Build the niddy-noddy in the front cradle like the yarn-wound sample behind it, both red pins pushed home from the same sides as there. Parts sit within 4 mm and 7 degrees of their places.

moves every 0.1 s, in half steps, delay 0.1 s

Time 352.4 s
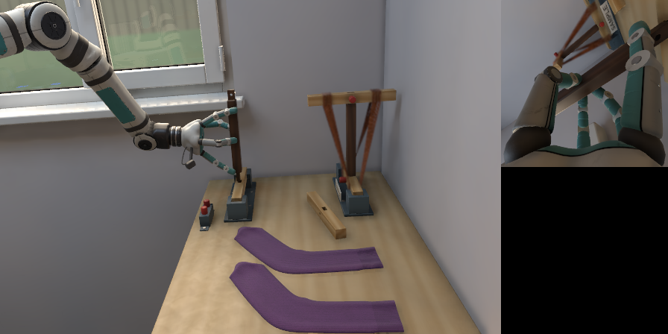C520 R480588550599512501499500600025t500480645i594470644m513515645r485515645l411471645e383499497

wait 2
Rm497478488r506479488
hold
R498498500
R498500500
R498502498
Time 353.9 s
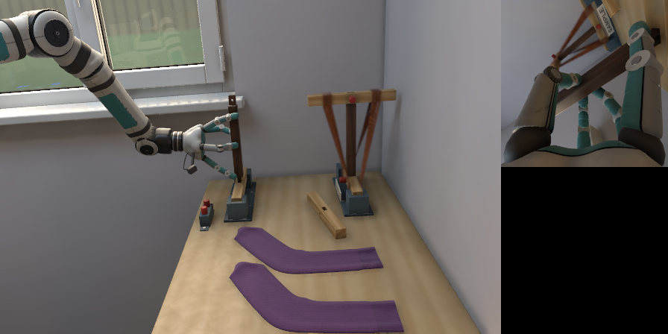C520 R480593551599512501499500600025t500480644i594470644m513515646r486515645l411471645e384504498

R496508496
R496508498
R498508498t499529478m495478487r509479487
R498508496
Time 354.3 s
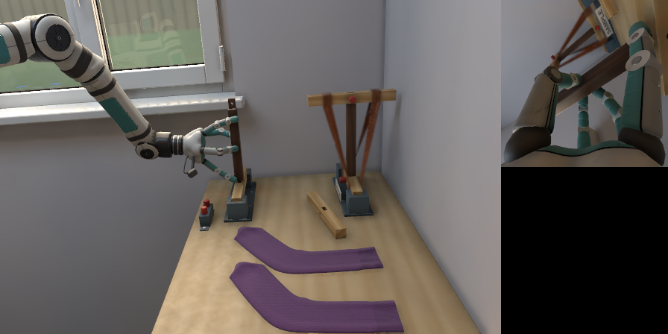C520 R480595551599511501499500600025t500480644i594470644m512515646r486516645l411471645e384506498

R498508496502500500500
R498506496
Rt499528479m494478487r510479487
hold
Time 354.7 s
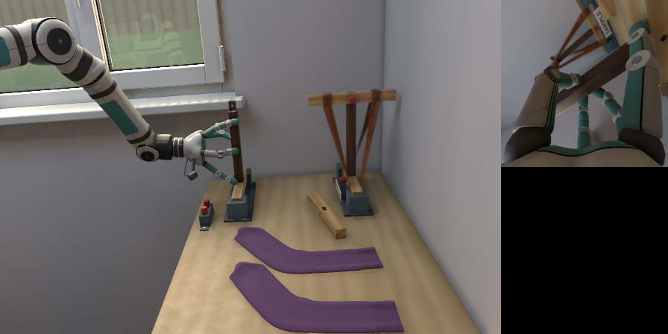C520 R480596550599511501499499600024t500480644i594470644m512515645r486516645l411471645e384508498

R498504498
hold
Rt499517490m495488494r506488493
R498502498t500502499m500499499r501499499
Rt500499500m501500500r499500500
Rm501500500r499500500
Rt500500499m502500500r499500500
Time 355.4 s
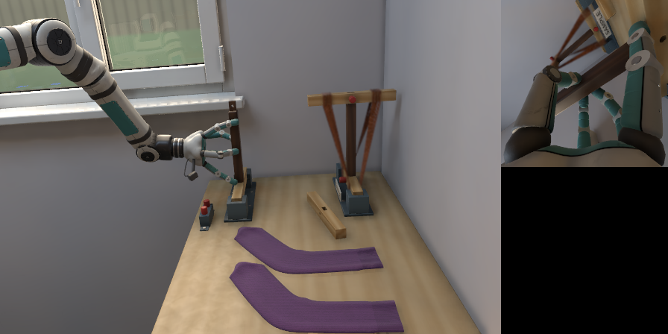C520 R480597550599511501499499600028t500477645i593470644m512517646r485517646l411471645e384508498

Rt500500499m502501500r499501500
Rt500498500m503502500r498503500
Rt500498500i502500499m503502500
Rm502501500r499501500
R494496498m500501500
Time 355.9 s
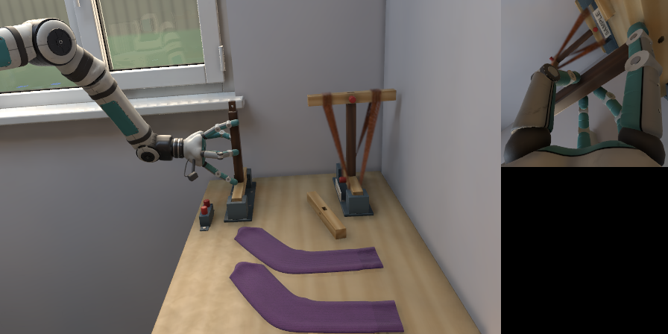C520 R480597550599511501499499600034t500475645i592470644m515519646r483520646l411471645e384508498

R490492497t500501500
R482488497t500502500i503500498
R472482496t500500501i506498496m501502500r500501500l493498497
R462476497502502502500t500497501i511496493m502503500r500503500l487496493
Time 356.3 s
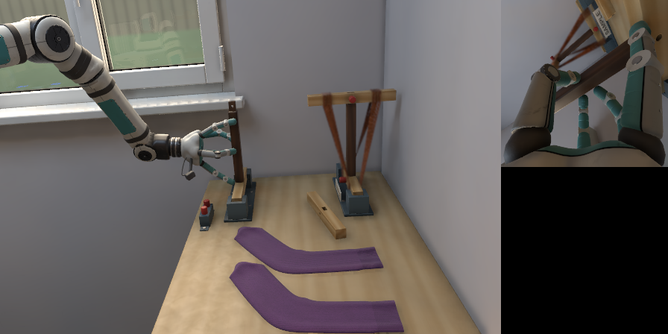C520 R477595550599512502498499600033t500476645i596469642m515520646r483519646l409470644e382505499

R458474495502504506500i512496491m502503501r500503501l487496492
R461480489503510514500t500497501i510496492l487496491
R469488482508516525500t500498501i509497493m501502501r499502501l488496491
R478496476513522535500t500498501l491497493
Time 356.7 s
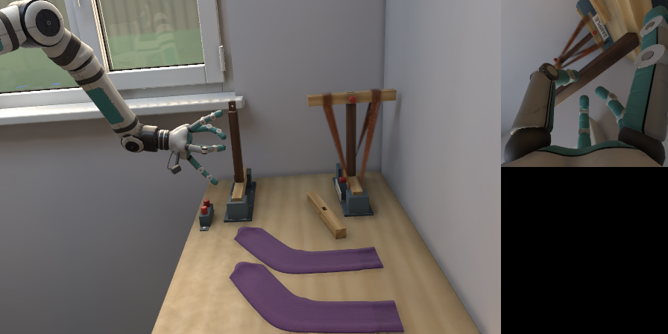C520 R469592549598519497504497600039t500473646i607465634m517522646r483522646l395466636e379497500

R482502475517526543500i504499496l495498495
R482506475522528550500
R482506475528526550500l499500499
R484506477533526548500
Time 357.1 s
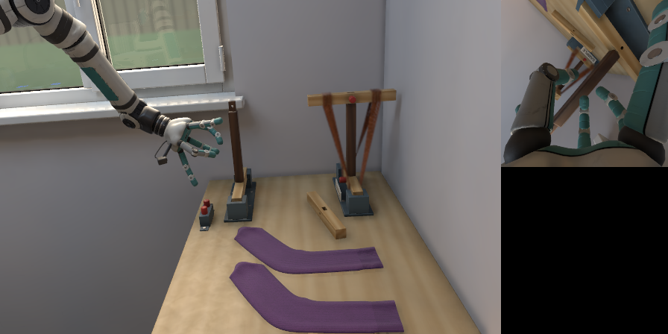C520 R464594543582555485528485595042t500471646i612464629m517523647r483523647l391464632e378483495

R484506477535526547500l498499498
R484506475537526543500l496499496
R484506475541526541500
R482508475543528539500
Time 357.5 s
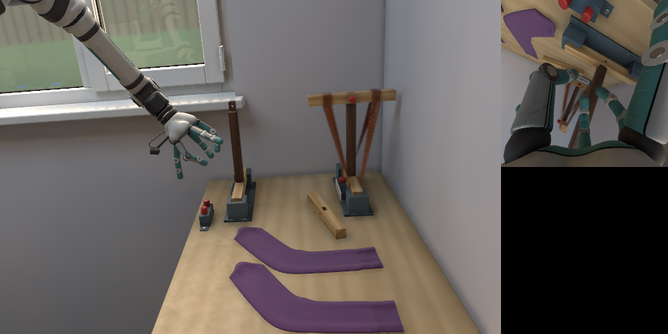C520 R460597539557581491552473581042t500471646i612464629m517523647r483523647l390464632e381473487

R482508473544528535500
R482508473544530531500l497499497
R484508473546534525500
R484510471547536521500l496499496
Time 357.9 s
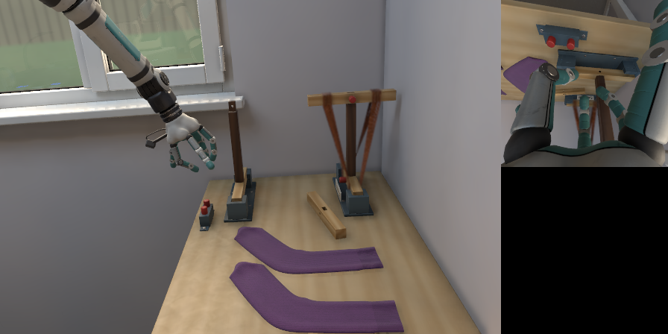C520 R456600534537592510575464556042t500471646i612464629m517523647r483523647l390464632e386466478

R482512469545540515500
R480512466543542511500
R478512466541544511500
R478514466539542511500
